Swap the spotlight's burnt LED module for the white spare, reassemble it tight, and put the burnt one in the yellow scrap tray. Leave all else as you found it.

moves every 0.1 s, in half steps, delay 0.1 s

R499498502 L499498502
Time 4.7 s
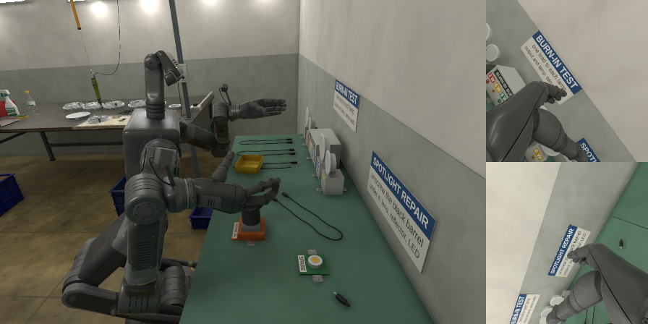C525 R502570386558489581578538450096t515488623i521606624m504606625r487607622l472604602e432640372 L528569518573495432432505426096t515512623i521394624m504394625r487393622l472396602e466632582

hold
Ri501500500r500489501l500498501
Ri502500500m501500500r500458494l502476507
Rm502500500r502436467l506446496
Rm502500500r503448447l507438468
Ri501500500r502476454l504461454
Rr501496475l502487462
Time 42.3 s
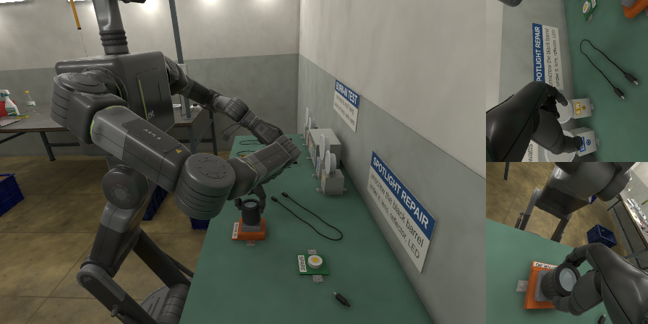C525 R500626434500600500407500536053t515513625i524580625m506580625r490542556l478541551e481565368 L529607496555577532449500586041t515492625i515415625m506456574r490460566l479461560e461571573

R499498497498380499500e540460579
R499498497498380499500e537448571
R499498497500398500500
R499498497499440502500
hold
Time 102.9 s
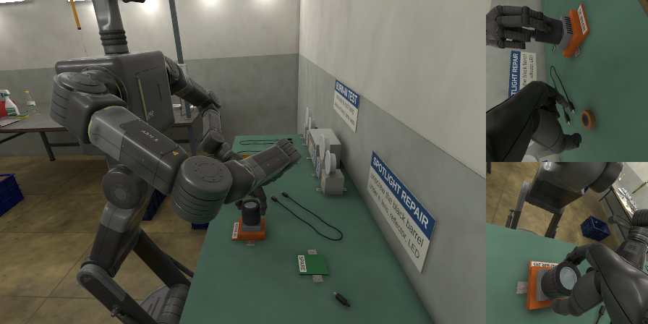C525 R501627434500600500417500556064t515508625i524586625m507586626r490540566l478539559e478567363 L502637488557579524461500592034t515487624i515420626m507456575r490460566l479461559e457574573

R499498497498380499500e545468586
R498498499498380499500
R498498499498380499500e535454570
R499498497498394499500t500503500i499496500m500496500
R500498496498436499500t500508500i499491500m500490500
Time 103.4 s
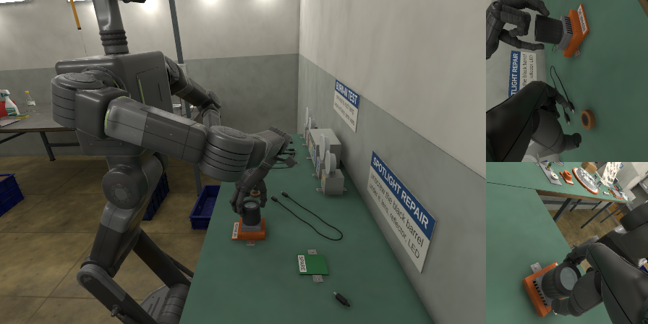C525 R501627434500600500415500447063t515508625i524586625m507586626r490540566l478539559e489558383 L502637488557579524461500592034t515487624i515420626m507456575r490460566l479461559e457575573

R497500497500476500500t500511500i500489500m500488500
R499500497t500500499i500499500m500499500
R500500500500514500500t501509499i500497499m500497498r500500499l501500499
R500500500500552500500t502522497i499492499m499492497r500500497l501500497e496506485
R500500500500590500500t503530494i499486498m499485496
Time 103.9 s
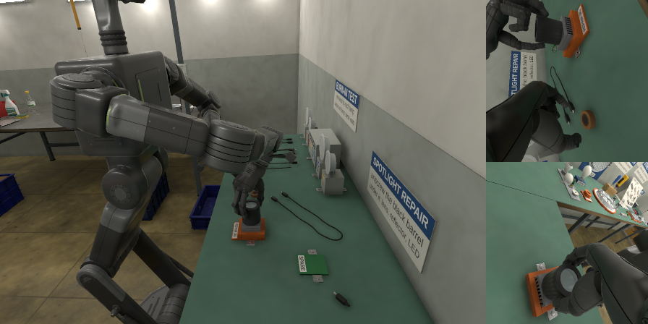C525 R501627434500600500425500434055t515512624i524581625m507582626r490540566l478539559e491556387 L502636488557579524461500592034t515487624i515420626m507456575r490460566l479461559e457575573

R501498498501606498500t502528494r500500497
R499500497501610498500t502530493i498481497m500481496r500500497l501501497e475520432
R498498499501610498500
R500498500502610501500r500500497
R502500501503610499500r500501497l500500498e456514413
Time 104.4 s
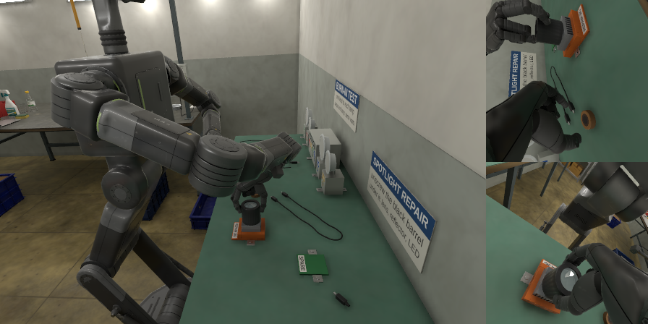C525 R501627434500600499401500514051t515515624i524580625m507582625r490540561l479540555e486560373 L502636488557579524461501592034t515487624i515420626m507456575r490460566l479461559e457575573

R501500498501612498500
R501500498501612498500r500501497l500500498
R503502499501610498500e442504420
R503502499501604498500
R503502499501602498500t501531492r500501499l500501499
